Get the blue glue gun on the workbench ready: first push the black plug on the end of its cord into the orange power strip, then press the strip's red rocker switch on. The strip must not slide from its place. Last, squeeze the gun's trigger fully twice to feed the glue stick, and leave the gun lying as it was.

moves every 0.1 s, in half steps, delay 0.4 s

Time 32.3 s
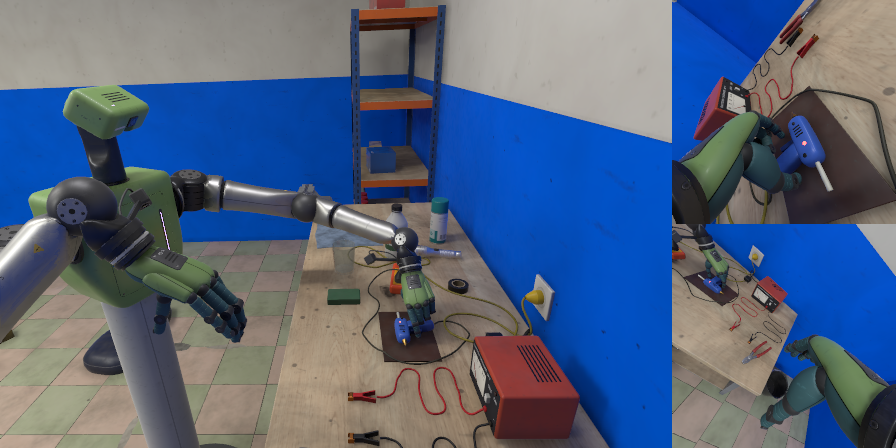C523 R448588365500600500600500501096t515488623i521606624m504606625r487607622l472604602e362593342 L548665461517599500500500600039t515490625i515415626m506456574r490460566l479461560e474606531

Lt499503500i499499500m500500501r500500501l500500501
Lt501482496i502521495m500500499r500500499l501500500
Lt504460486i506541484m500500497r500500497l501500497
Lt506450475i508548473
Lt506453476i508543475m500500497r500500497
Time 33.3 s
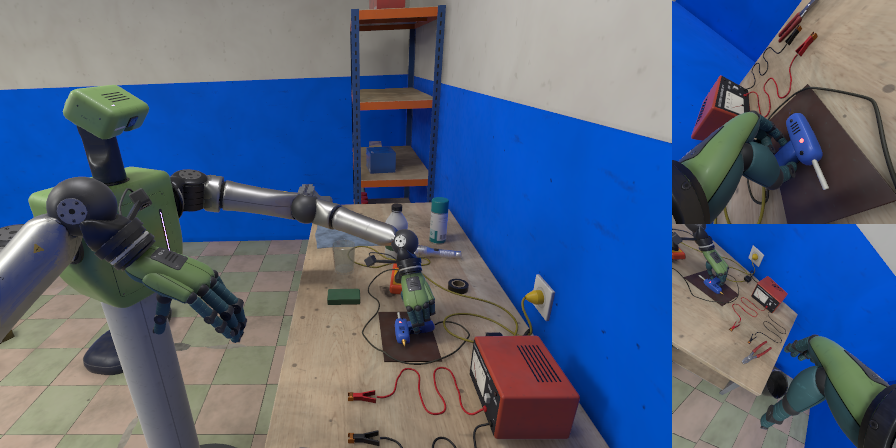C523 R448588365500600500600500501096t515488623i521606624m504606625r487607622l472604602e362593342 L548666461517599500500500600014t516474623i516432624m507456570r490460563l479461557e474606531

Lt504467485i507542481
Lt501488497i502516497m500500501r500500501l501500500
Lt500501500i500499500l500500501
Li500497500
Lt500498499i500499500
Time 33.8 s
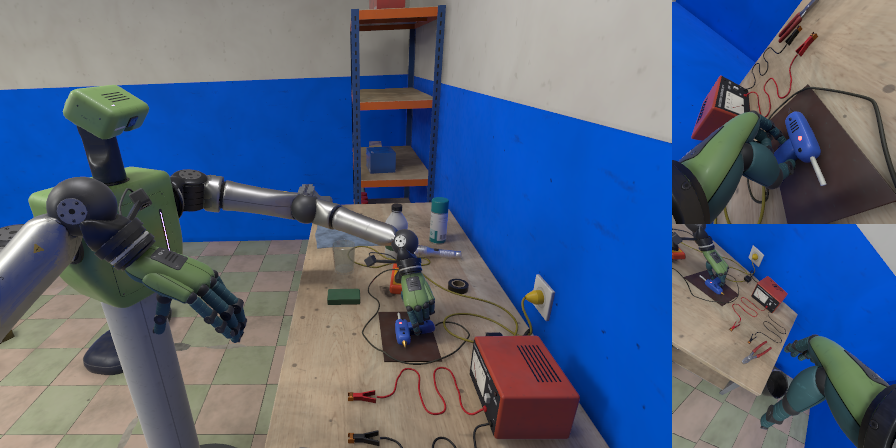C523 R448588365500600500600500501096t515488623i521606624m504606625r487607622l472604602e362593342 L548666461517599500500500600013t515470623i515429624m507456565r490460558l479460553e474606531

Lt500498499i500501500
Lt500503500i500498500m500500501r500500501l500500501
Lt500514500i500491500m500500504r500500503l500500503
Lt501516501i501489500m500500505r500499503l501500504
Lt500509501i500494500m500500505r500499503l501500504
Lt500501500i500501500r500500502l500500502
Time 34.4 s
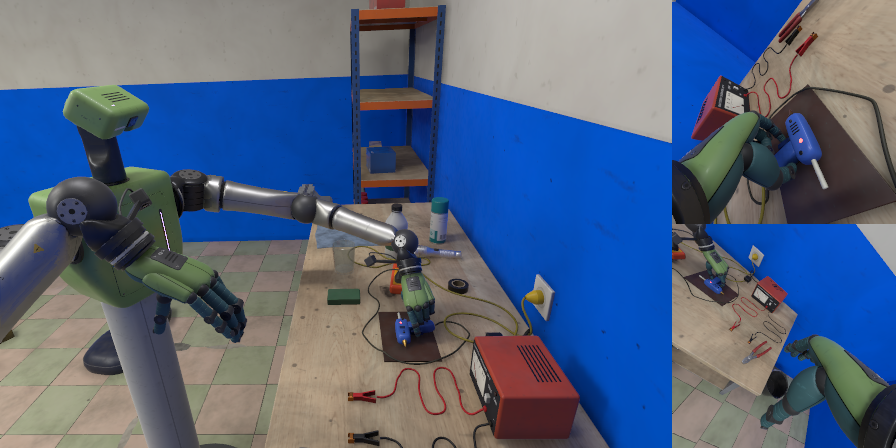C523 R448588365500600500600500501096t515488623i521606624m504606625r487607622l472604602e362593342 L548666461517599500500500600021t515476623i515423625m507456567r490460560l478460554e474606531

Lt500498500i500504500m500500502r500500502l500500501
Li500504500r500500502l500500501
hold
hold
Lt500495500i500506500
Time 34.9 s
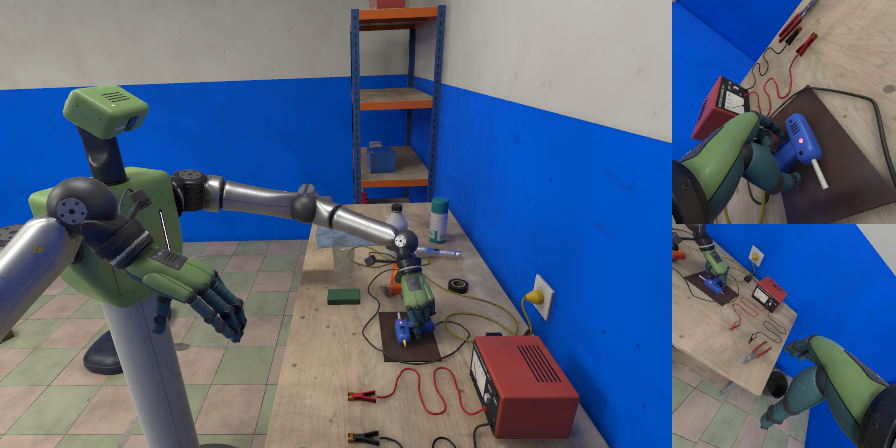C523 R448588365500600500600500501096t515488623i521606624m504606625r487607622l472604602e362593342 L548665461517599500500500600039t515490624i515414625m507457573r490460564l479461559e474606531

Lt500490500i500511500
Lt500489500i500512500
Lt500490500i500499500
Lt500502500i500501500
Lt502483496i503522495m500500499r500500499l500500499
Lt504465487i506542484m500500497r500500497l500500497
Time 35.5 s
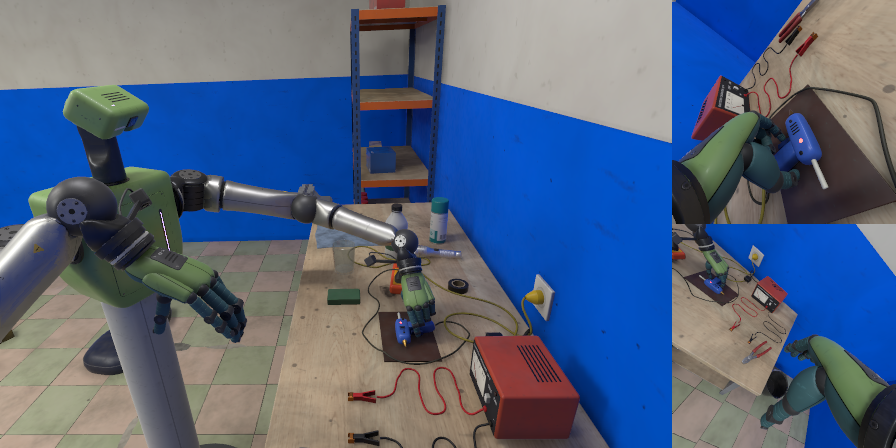C523 R448588365500600500600500501096t515488623i521606624m504606625r487607622l472604602e362593342 L548666461517599500500500600029t515484624i515423625m506457574r490460566l479461560e474606531

Lt506450475i508548474l501500497
Li507542476m500500497r500500497
Lt507450473i508545473m500500497r500500497l501499498
Lt507452474i508547472m500500497l500500498
Lt507454475m500500497r499500497l500500498
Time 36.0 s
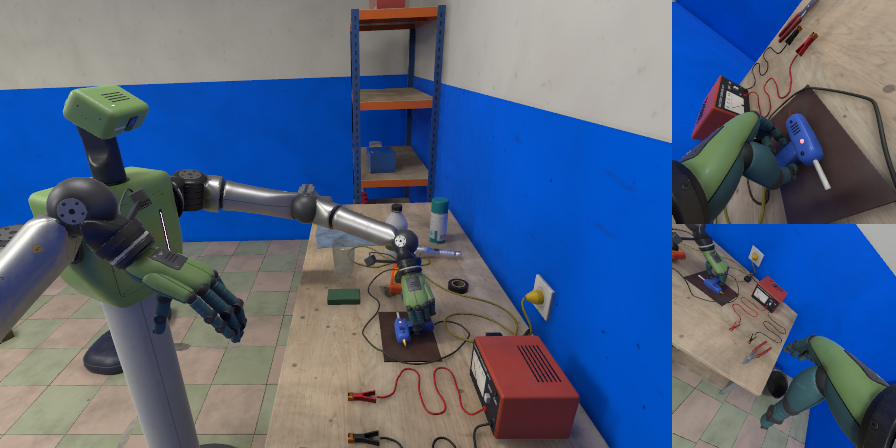C523 R448588365500600500600500501096t515488623i521606624m504606625r487607622l472604602e362593342 L548666461517599500500500600016t516476624i516433625m507457572r490460564l478461558e474606531

Lt507457476i510552470m500500497l500500498
Lt507458477m500500497r500499497l500499498
Lt503477491i504530490m500500499r500500499l500500499
Lt499500500i501500500m500500502r500500501l500500501
Lt499500500i501499500
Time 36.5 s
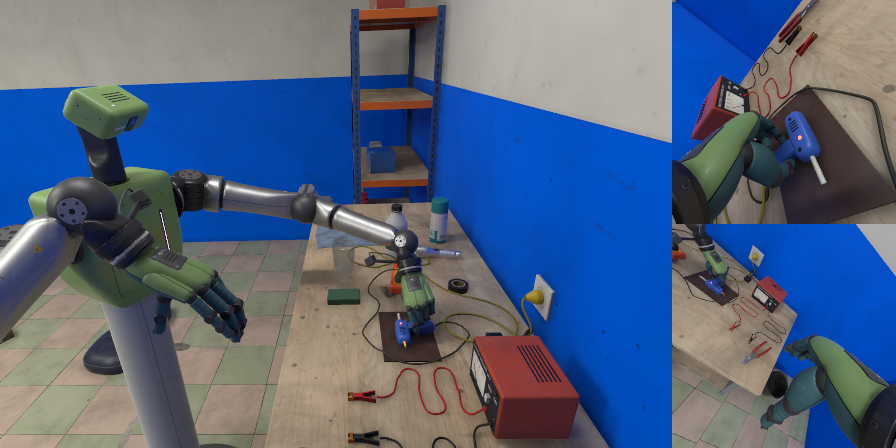C523 R448588365500600500600500501096t515488623i521606624m504606625r487607622l472604602e362593342 L548666461517599500500500600012t515470623i515428625m507456568r490460560l479460555e474606531

Lt500499499i501498500
Lt500498499i500501500r500500501
Lt500499499i500501500
Lt500510500i500494500m500500503r500500502l501501502
Lt500519500i500486500m500500505r500499503l501502503
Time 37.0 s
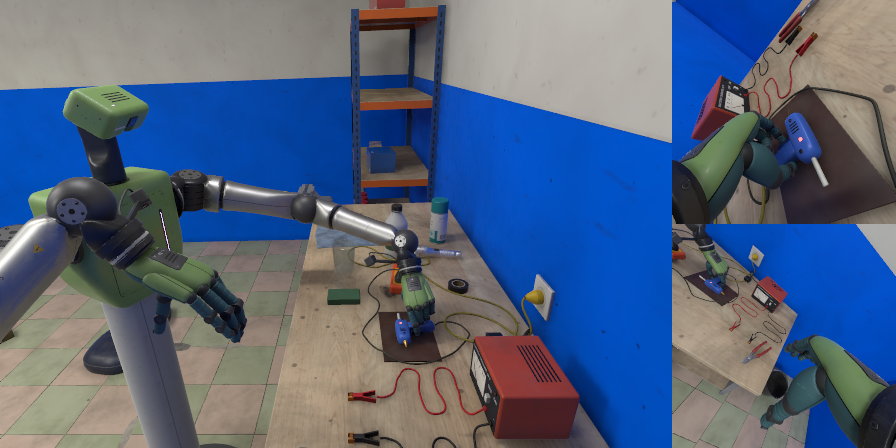C523 R448588365500600500600500501096t515488623i521606624m504606625r487607622l472604602e362593342 L548666461517599500500500600020t515475624i515424625m507457567r490460559l478460554e474606531

Lt500521501i500483500m500500505r500499504
Lt500512501i500491500l500500502
Lt500504500i500499500m500500502r500500502
Li500504500l500500501
Lt500499500i500504500r500501501l500500502
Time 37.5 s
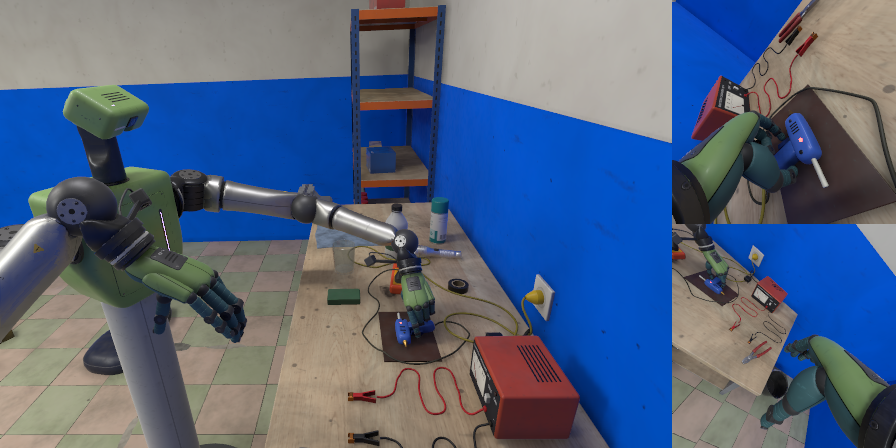C523 R448588365500600500600500501096t515488623i521606624m504606625r487607622l472604602e362593342 L548666461517599500500500600034t515485624i515416625m507457570r490460562l479461556e474606531

Lr500501501
hold
hold
hold
hold
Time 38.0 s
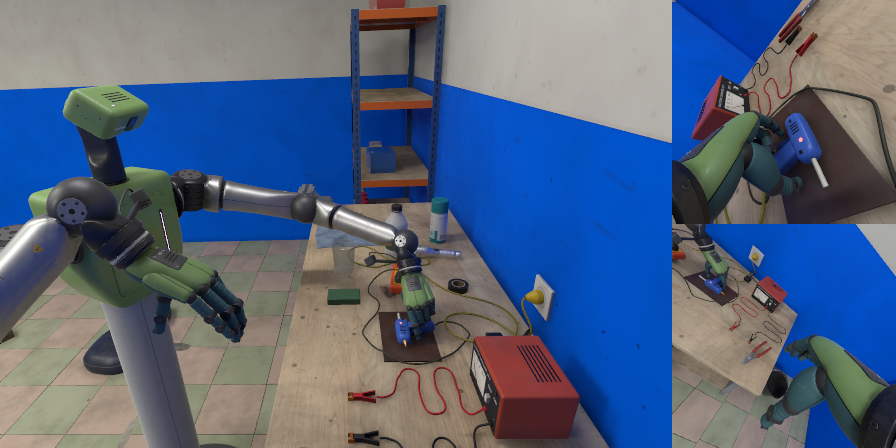C523 R448588365500600500600500501096t515488623i521606624m504606625r487607622l472604602e362593342 L548666461517599500500500600048t515496624i515410625m507457574r490460565l478461559e474606531

L500488500
L498466500
L495440507
L488420516
L476414531e496458563
L462420547e488460582
L455434556e481468587
L455446556
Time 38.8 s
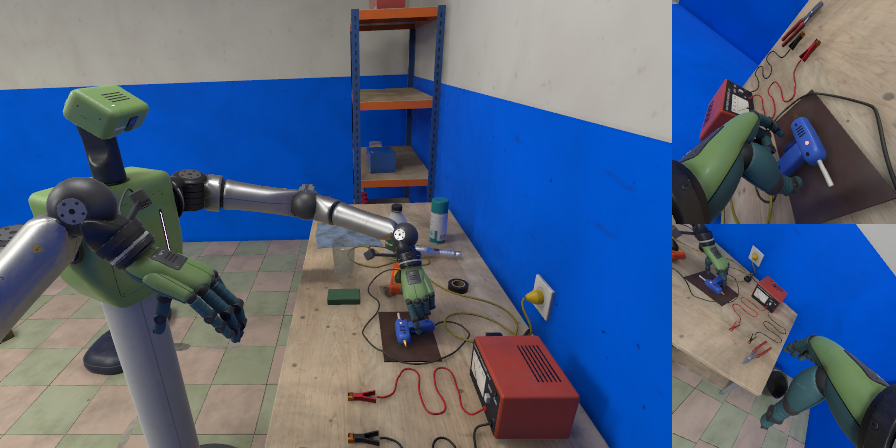C523 R448588365500600500600500501096t515488623i521606624m504606625r487607622l472604602e362593342 L548659461517599500500500600047t515496624i515410625m507457574r490460566l478461560e474603534

L458456552
L465464545
L477476529
L490490513
hold
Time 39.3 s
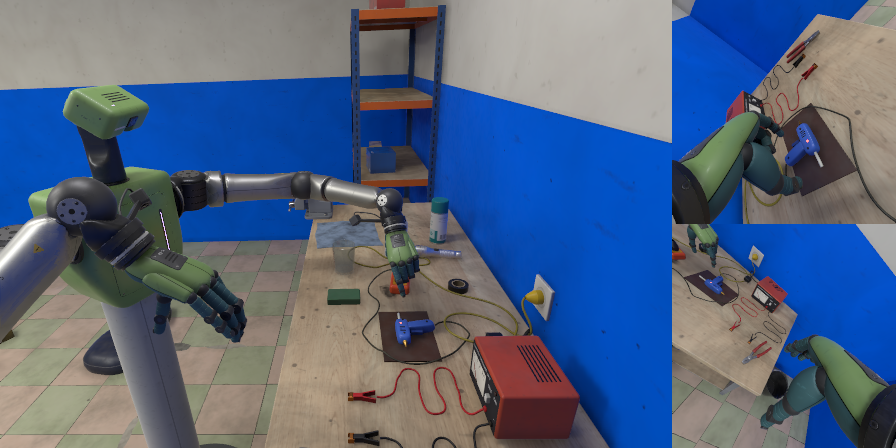C523 R448588365500600500600500501096t515488623i521606624m504606625r487607622l472604602e362593342 L538639474518598500500500600047t515496624i515410625m507457574r490460566l478461560e471594555

hold
hold
hold
hold
hold
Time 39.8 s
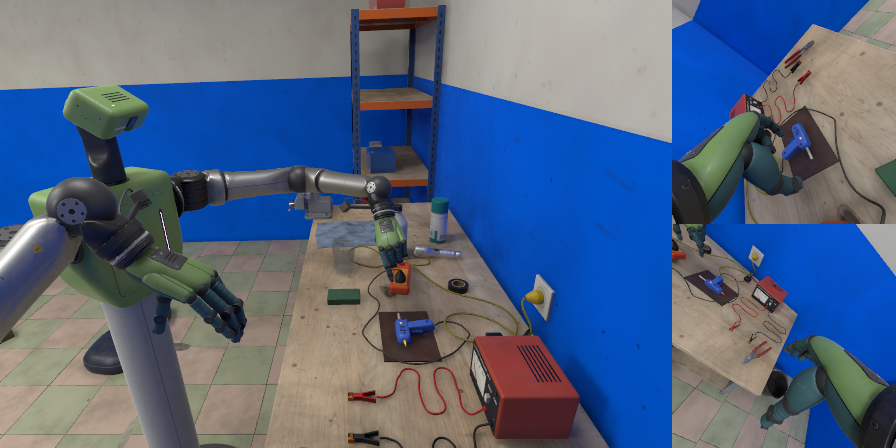C523 R448588365500600500600500501096t515488623i521606624m504606625r487607622l472604602e362593342 L533633480517598500500500600047t515496624i515410625m507457574r490460566l478461560e468592563

hold
hold
hold
hold
hold
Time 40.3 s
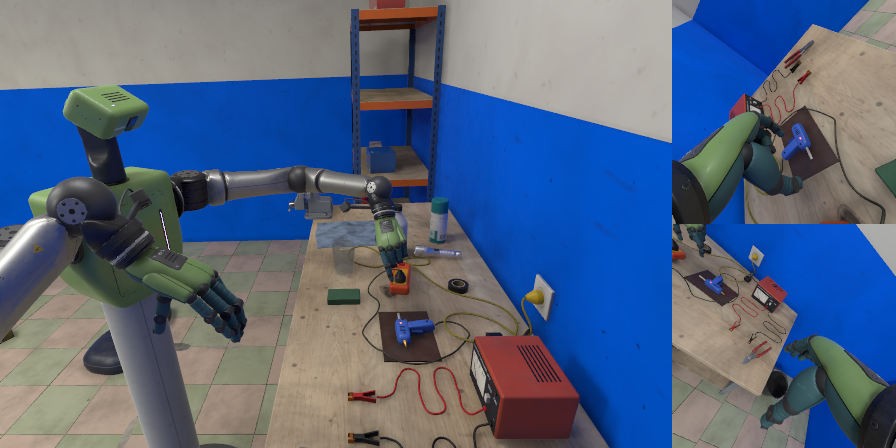C523 R448588365500600500600500501096t515488623i521606624m504606625r487607622l472604602e362593342 L533633480517599500500500600047t515496624i515410625m507457574r490460566l478461560e468592563

hold
hold
hold
hold
hold
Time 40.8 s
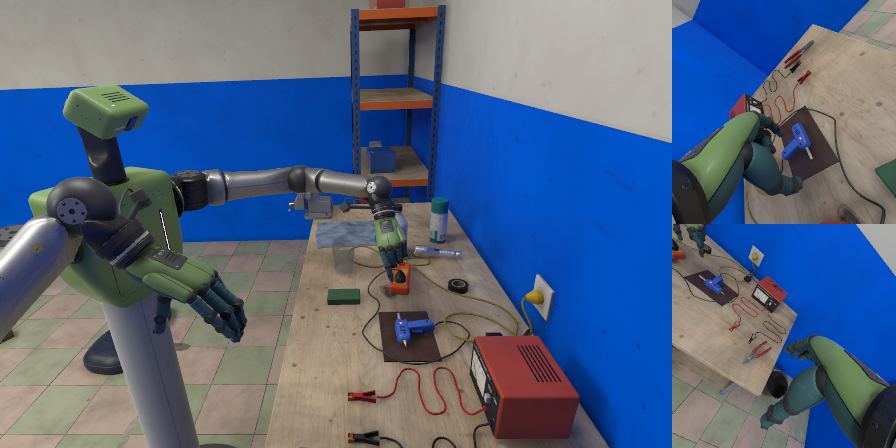C523 R448588365500600500600500501096t515488623i521606624m504606625r487607622l472604602e362593342 L533633480517599500500500600047t515496624i515410625m507457574r490460566l478461560e468592563

done
